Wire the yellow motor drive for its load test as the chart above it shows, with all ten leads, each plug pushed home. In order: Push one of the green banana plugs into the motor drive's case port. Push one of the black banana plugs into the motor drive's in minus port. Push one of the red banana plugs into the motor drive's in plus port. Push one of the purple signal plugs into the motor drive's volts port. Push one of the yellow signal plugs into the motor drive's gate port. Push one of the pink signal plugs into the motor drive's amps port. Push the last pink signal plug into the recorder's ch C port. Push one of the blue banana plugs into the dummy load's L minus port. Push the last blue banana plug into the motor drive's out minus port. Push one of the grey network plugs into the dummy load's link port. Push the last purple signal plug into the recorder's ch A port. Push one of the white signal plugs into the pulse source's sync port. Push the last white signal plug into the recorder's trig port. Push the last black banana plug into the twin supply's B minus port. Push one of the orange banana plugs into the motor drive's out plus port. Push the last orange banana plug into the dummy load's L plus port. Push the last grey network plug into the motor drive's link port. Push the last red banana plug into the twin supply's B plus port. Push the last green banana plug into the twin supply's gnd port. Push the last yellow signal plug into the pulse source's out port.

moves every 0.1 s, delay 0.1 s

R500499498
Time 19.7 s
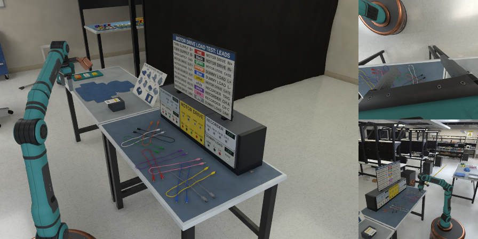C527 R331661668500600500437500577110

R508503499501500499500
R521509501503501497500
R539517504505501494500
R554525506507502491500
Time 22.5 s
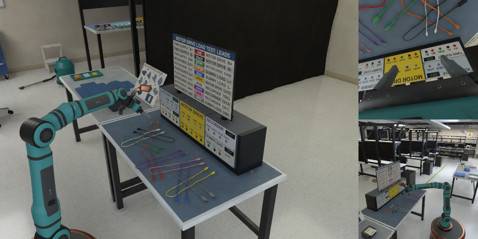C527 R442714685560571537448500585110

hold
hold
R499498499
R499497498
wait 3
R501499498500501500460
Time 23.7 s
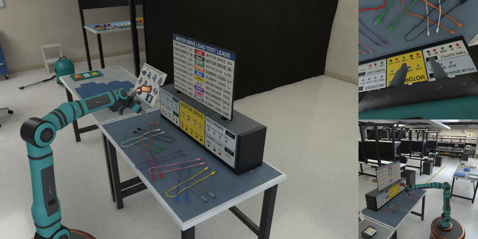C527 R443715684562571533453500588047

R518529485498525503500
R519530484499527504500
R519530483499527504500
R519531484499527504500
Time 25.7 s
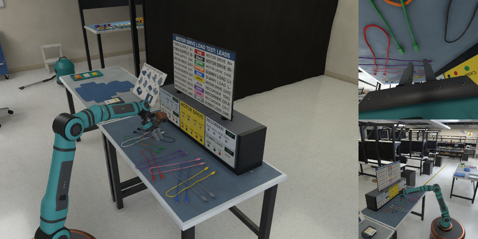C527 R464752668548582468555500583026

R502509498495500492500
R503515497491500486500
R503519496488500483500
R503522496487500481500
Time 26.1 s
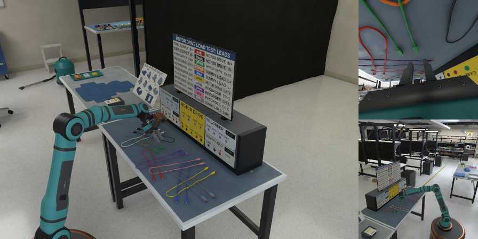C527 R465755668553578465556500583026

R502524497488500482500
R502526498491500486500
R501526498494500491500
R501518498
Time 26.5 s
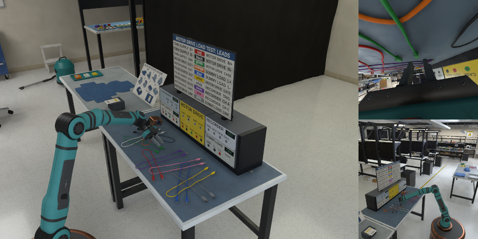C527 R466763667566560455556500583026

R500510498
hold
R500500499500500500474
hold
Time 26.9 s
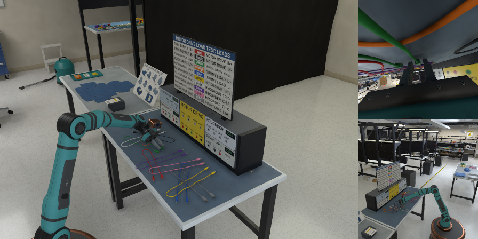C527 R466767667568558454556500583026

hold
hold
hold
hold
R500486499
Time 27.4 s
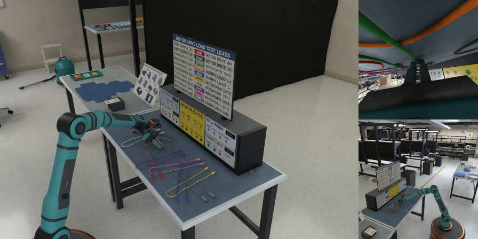C527 R466767667568558454556500583011

R502473499500498500500
R508464500500492499500
R515464502500485499500
R521471504500479499500
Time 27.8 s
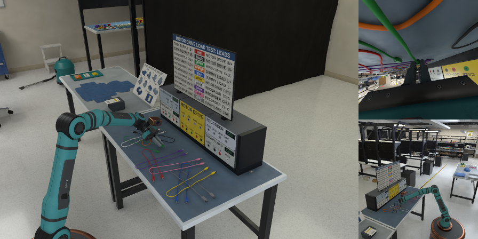C527 R466762667569558456554500584011

R525480505500476500500
R526486505501474500500
R526489505501473500500
R526489506501473499500
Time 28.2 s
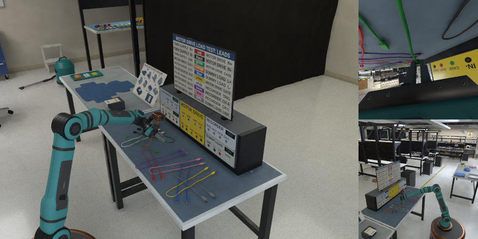C527 R472755669576557469537501593011

R525490506501473499500
R525490506501473499500
R525491506501473500500
R525490506501473500500
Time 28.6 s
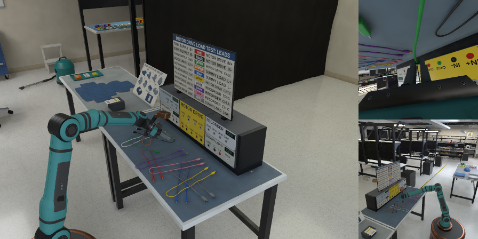C527 R481752671582557494507500600011

R524491506501473500500
R524491506501473499500
R523490506501473499500
R523490506501473499500
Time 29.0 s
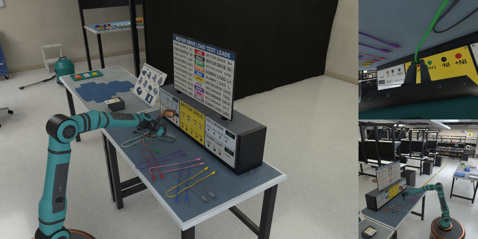C527 R488750673580558517479500598011

R524491507501474500500
R531499512501479499500
R538507518501485499500
R538511520501491499500
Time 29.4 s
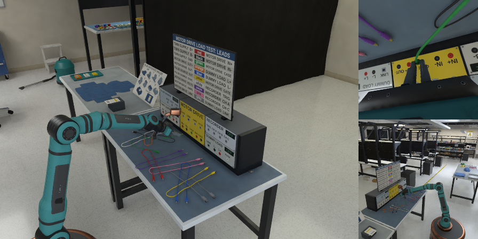C527 R496748676573558537454500589011

R533510518
R521504511
hold
R504499502
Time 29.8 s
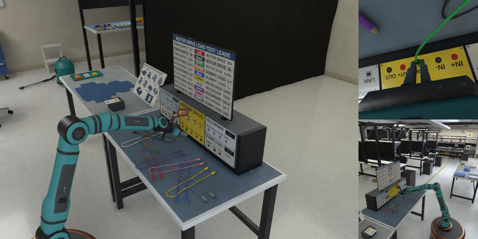C527 R506751682570557543447500585011

hold
hold
hold
hold
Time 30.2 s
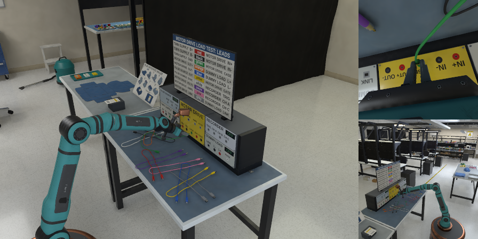C527 R507751682570557543447500585011

R502498501
R504498503
R507498505
R507499505
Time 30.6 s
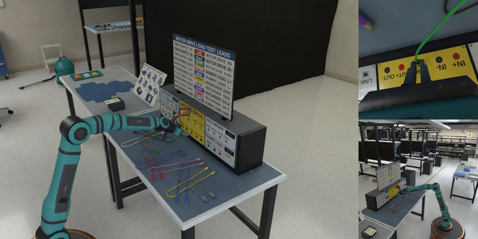C527 R508751683570557543447500585011

R507498504
R507498504
hold
hold
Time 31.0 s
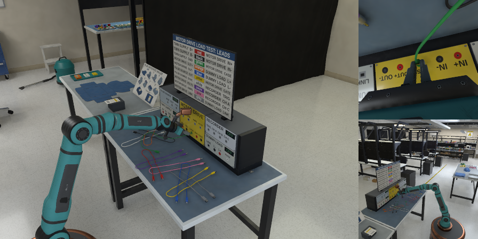C527 R510751684570557543447500585011

R502499501
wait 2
R503499502
R506499504
R509499505
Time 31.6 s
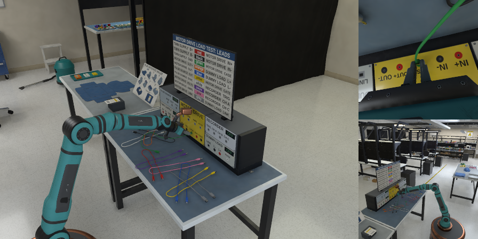C527 R511751685570557543447500585011

R510499506
R510499506
hold
hold
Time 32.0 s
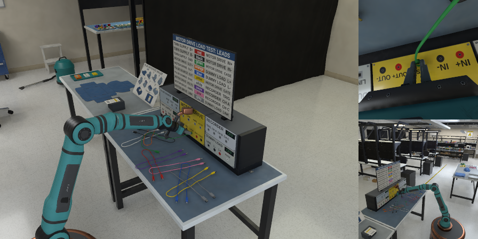C527 R512751686570557543448500585011

hold
R503499502
R501498500501500498515
hold
R499498499501500499500
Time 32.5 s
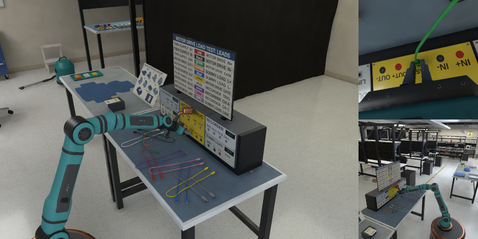C527 R513751686570558543448500585025

hold
R496495498
R490489494
R481479490500499500500
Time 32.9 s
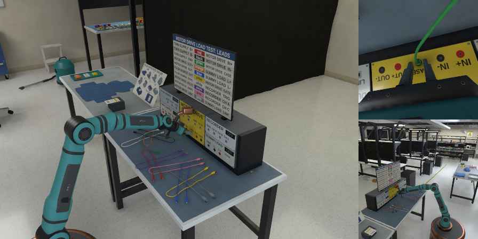C527 R513751686570557543448500585026

R467469488500495500500
R456466490499490501500
R453474499498484503500
R455485509498480503500
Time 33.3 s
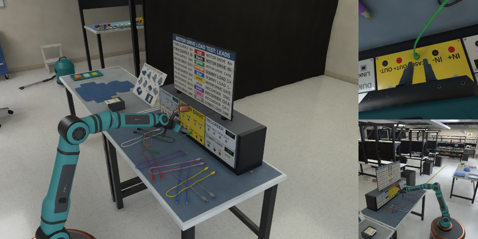C527 R505744683568557546445500583026

R458495517497477504500
R459500521497475503500
R459501522497474503500
R459501522497473503500
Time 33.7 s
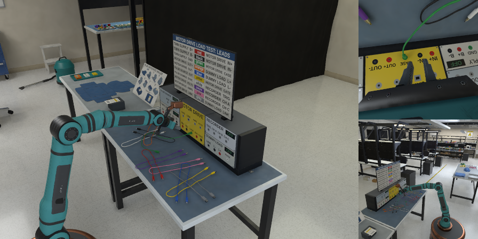C527 R492741686556561557428501570026

R460501522497473503500
R460501521497473503500
R460501521497473503500
R459501520497473503500
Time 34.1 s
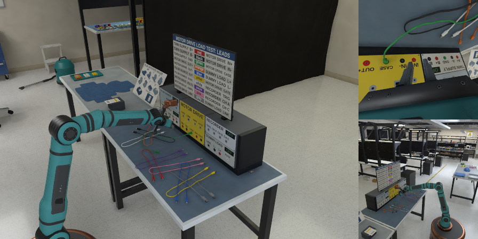C527 R480742693537564567412501548026

R459501520496473502500
R459502519496473502500
R460502519496473501500
R460502519496473501500
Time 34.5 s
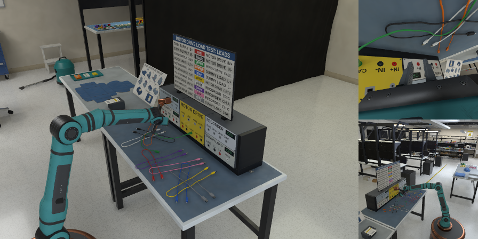C527 R468742699517568572402501522026

R460502518496473501500
R459502517495473501500
R460502517495473500500
R460503517495473500500
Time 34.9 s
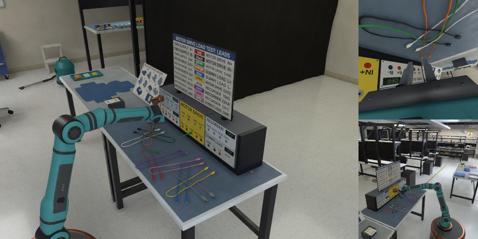C527 R455743704497571570400501494026

R461503517495473500500
R461503516495474500500
R461503515495474499500
R461503515496474499500
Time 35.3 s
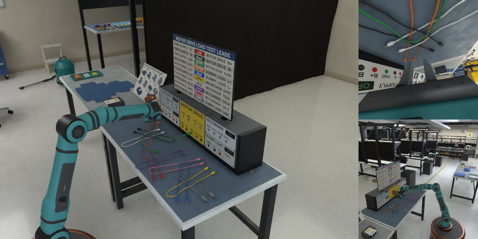C527 R444744710479575563406501467026

R461502515496473498500
R462502514496473498500
R463502515496474498500
R463502514496474498500
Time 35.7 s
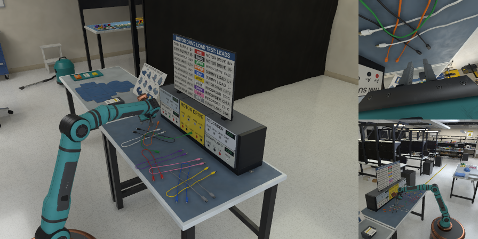C527 R433745714466578553416501445026

R464504514497475498500
R467508513497477498500
R475514509498482498500
R484520505
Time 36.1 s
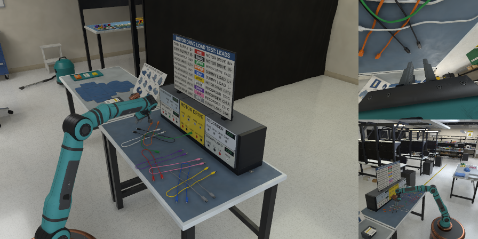C527 R421747719455581538436501423026

R492517502499494500500
R497510500
hold
hold
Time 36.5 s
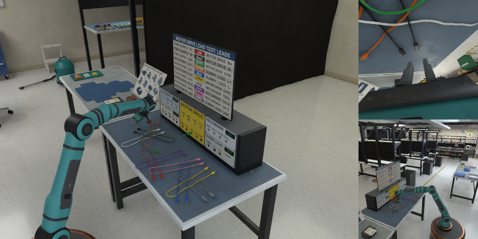C527 R417752720453582532444500417026

hold
hold
R499503499503500504500
R498508500506501508500
R497514500510501513500
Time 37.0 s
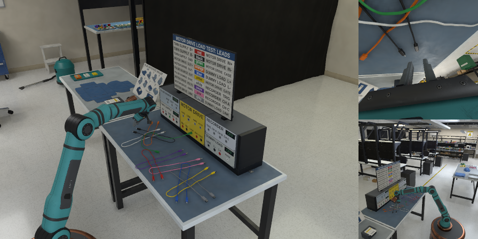C527 R417753720452582532444500417026

R496519501512501517500
R497521501513501518500
R498524500513502518500
R498525500510501514500
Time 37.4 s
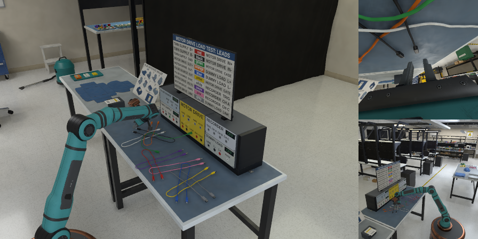C527 R416758721441569541444500417026

R498524499507501509500
R499518499
hold
hold
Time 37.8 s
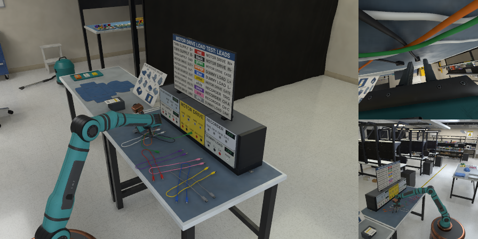C527 R415765721433558547443500418026

R500500499500500500474
hold
hold
hold
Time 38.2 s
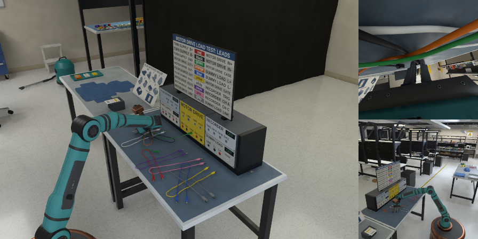C527 R415767721433557547443500418011

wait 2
R500484498
R500471494500502500500
R501462483500509500500
R502464469501516501500
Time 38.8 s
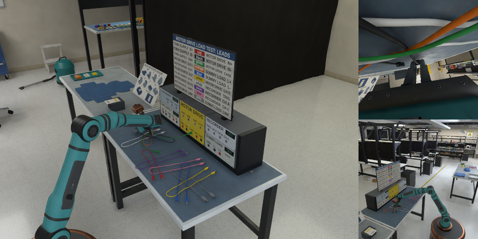C527 R415766721433557547443500418011

R504472458501522501500
R505480451502525501500
R506486449501527501500
R506489448501527501500
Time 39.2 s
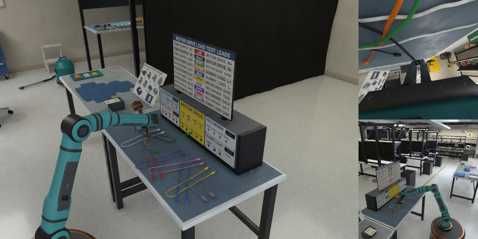C527 R417755711442556560428500430011

R506490447501528500500
R507491446501528500500
R510490446501528500500
R517491446501527500500
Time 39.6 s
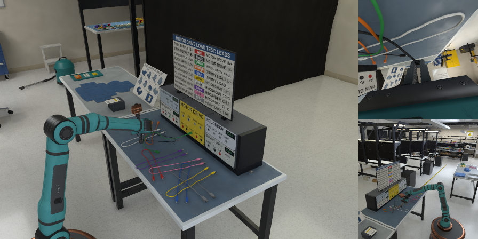C527 R419752696461554574411500454011

R529491448501527500500
R542492449501527500500
R555492452501526500500
R565493454501525499500
